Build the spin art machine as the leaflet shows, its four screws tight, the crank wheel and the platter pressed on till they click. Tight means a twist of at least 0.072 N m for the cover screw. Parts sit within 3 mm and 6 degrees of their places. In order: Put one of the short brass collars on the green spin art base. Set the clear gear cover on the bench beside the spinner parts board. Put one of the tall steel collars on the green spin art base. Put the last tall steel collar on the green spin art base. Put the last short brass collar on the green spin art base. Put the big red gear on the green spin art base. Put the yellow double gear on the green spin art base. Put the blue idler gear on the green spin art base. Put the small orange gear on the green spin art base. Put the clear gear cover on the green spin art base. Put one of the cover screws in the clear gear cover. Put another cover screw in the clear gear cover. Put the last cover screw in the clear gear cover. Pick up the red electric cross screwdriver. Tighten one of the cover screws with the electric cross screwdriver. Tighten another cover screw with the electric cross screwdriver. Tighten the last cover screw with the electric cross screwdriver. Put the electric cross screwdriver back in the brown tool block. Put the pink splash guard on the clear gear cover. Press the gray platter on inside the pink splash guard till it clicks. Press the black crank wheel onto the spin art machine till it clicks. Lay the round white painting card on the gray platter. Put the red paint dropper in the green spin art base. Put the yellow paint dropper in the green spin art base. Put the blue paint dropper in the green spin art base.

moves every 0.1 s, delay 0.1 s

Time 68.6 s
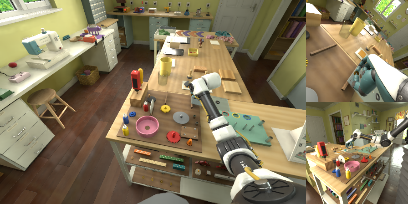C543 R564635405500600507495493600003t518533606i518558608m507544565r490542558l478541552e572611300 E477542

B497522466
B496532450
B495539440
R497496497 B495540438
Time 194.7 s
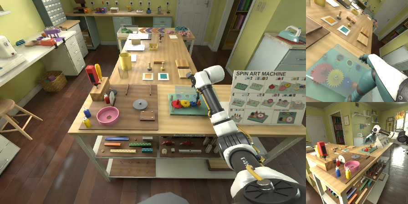C543 R566629402494600499510502600096t515477617i521616619m504614621r488615617l472605602e572608303 E477542

R479500484500495498500t497503500m501495501
R479506485500495498500t497502500i500488504
R489511492i500489504
R497509498500499500500i500488505m500495501
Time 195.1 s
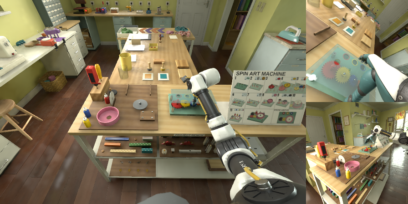C543 R559631398496600499504501600096t516477617i522616619m504615621r487615617l472605602e571611301 E477542

R500504499t497506502i499486505m500494501
Rt497508503i499485506
hold
Rt497506502i500487505
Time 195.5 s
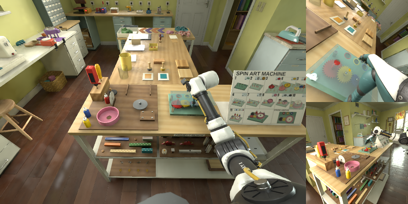C543 R559633398496600499504502600096t515476617i521616619m504614621r487615617l472605602e570612299 E477542

Rt497505501i500488504
Rt498504500i500489504m500496501
Rt498503500
hold
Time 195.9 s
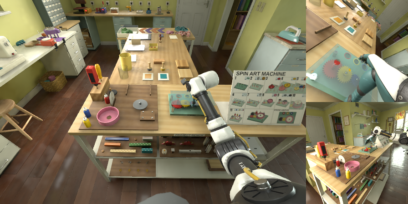C543 R559633398496600499504502600096t516477617i521616619m504615621r487615617l472605602e570612299 E477542

R500498499500500501500t496505501i500486505m501494501
R501502498500500503500t496508503i499484506m501493502r501494502
R502505498499499504500
R501507498499499503500i499485505m500493501
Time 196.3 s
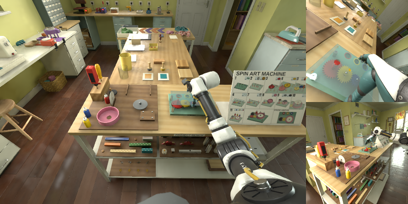C543 R560635398493600498504502600096t515477617i521616619m504614622r488615617l472605602e571612299 E477542

R500505498t497506502i500487505m500494501r500495502
R499502498t497504501i500488505m500495501
Rm500496501
Rt498503500i500489504
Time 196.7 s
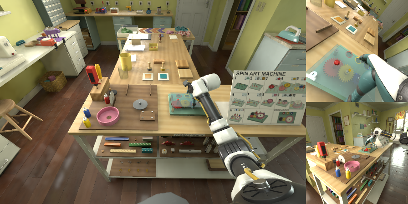C543 R560637398492600497503503600096t515476617i522616619m504614622r488615617l472605602e572612298 E477542

Rt498502500m500496501
Ri499490504r500496502
Rt497503500i499489504
Rt497507502i499487505m501495501r500495502
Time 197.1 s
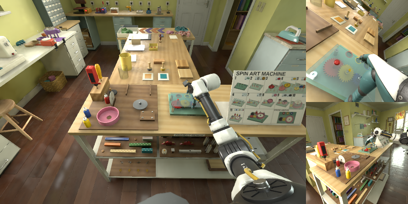C543 R560637398492600497503503600096t515476617i521616619m504614622r488615618l472605602e572612298 E477542

Ri500486505r500494502
Rt498510504i500485505m501494501
R499499499t498509503m500494501
R499502499501500498500t497507502i500486505
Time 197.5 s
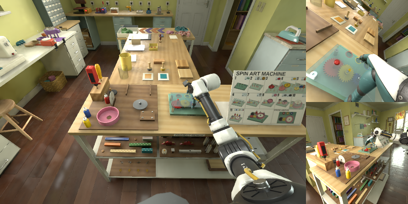C543 R560637398492600498503503600096t516477617i521615619m504614622r487614618l472605602e572612298 E477542

R499504499t496506502i500487505m500495501
R499505498500500499500t496505501i500488505r501495502
R499504498t496504501
R499504499
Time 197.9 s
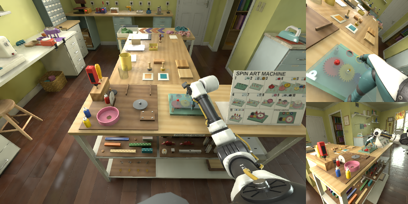C543 R560640398493600498503502600096t515476617i522616619m504614622r488615618l472605602e571613298 E477542

R500502499t497502500i500489504m501496501
Rm501497501r500495502
Ri499490504
Rt497503500i499489504m500496500
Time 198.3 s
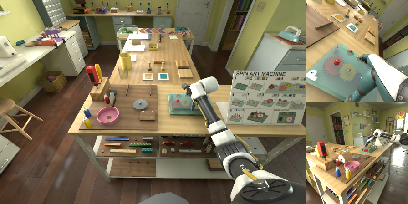C543 R560641398493600498503502600096t515476617i522616619m505614622r488615618l472605602e571613298 E477542

Rt497506502i499487505m500495501r500494502
R499499499t498504502i500491504m500497501r500496501
Rt500501501i500498501m500500501r500499500
Rt499499499i500502499m500502499r500502499l500502499
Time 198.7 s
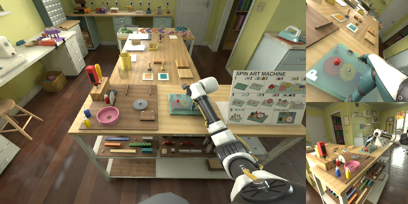C543 R560641398493600498503502600096t515476617i522616619m505615622r488615617l472605602e571614297 E477542

Rt500496497i500503498m500504498r500504498l500504497
Rt500493495i500507494m500508493r500507495l501505496
Rt499489490i500510491m500512490r500509492l499514488
Rt500494494m500509492r500506494
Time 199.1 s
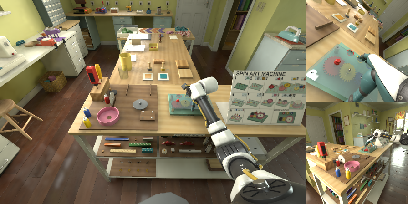C543 R560641398493600498503502600096t516470613i522622615m505621617r488621614l473607600e571614297 E477542

Rt500499498i499504497r500506495
Ri499500500m500501499
Rl499504496
Ri500499500l499504496
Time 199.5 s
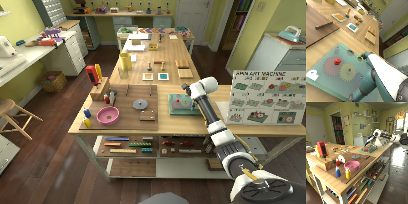C543 R560641398493600498503502600096t515466609i521628610m504628611r488628607l471619591e571613298 E477542

hold
hold
R500481498l500501499
R500466498
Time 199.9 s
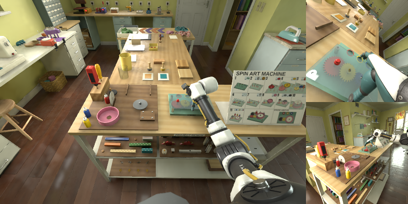C543 R560641398493600498503503600096t515467609i521627610m504628611r488628607l470622587e571613298 E477542

R500471499
hold
R499497499
hold
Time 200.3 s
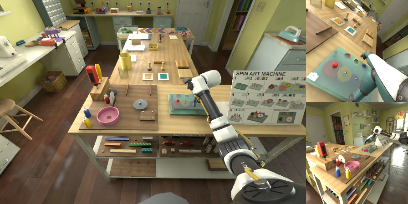C543 R560632398493600498503502600096t515467609i521627610m504628611r488628607l470623586e572611300 E477542

hold
Ri500499501m499498500
Rt500504504i498494505m499485504r500491504l500499502
Rt502511509i496487510m500443499r499459509l501482514
Rt498518512i495482512m501428479r501422485l505441516
Rt500516510i496485509m502440460r502428462l508422488
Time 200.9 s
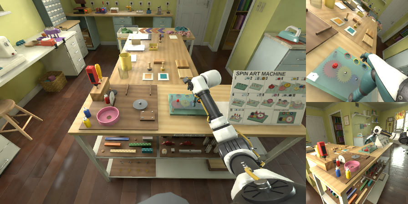C543 R560632398493600498503502600096t516471613i519621615m504604616r487613613l470618591e572611300 E477542

Rt502510505m500472466r500460454l507442458
Rt501505502m501492487r500489474l503477460
Rt499502501m501498495r501498490l501497483
Rr501499497l501500498
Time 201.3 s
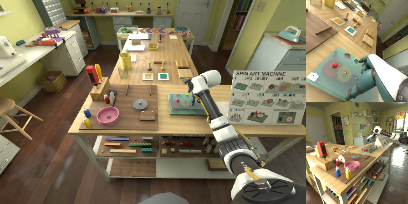C543 R560632398493600498503502600073t517487623i515606623m505544577r489541570l478539565e572611300 E477542

R489498495500496500500t499512501i500483501r501500497l501500497
R469499488501489500500t500514502i500483500
R455499483502484499500t500514501i500486495l500500498
R449499482502482499500t500507499i501487483
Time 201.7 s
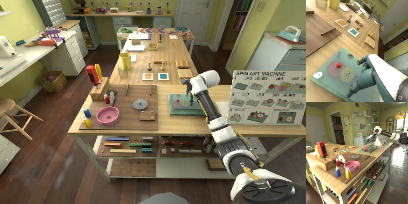C543 R554632396493600498496502600056t515496625i515591625m506544575r490540566l479539560e570612299 E477542

R450499482501482499500t500502497i501489484
R450500482501482499500t500505493i501490490
R450499482501482499500t501511486i501490498
R450499482501482500500t500511484i501488500
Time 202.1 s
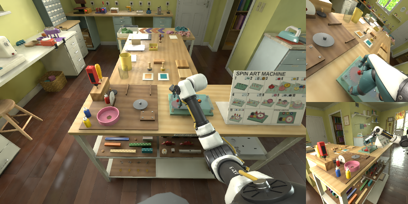C543 R534633390496600499471500596039t516506623i516576608m506544575r490540566l479539560e560619297 E477542

R451499482501482500500t501510489i501495500
R451499482501482499500t501509495i501495500
R451499482501482499500t501511499
R451499482501482499500i500499500
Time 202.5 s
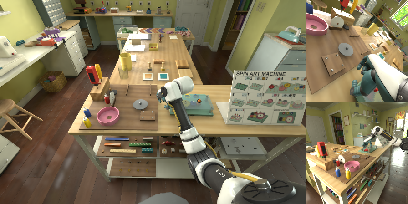C543 R513633383497600500447499585020t517520607i518567608m506544575r490540566l479539560e544623295 E477542

R453499483502482500500t500502499i501495498m500500499r500500499l500500499
R456499484502482500500t500500499i500499500m500500499r500501500l501500500
R465506487501486499500t501502500m500499500
R476516491500492499500m500500501r500500501
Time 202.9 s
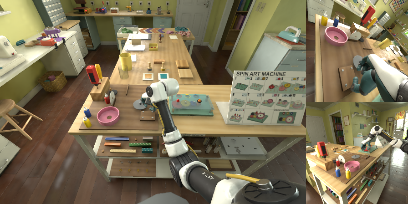C543 R494634376498600501427498568011t517526606i518562607m506544574r490540565l479539559e528623293 E477542

R487521494t501506498i501494497m500500499r500500499l500500499
R495521497t500501500i500501500m500501500r500499500l499500500
R499514498
R500506499m500500501r500500501
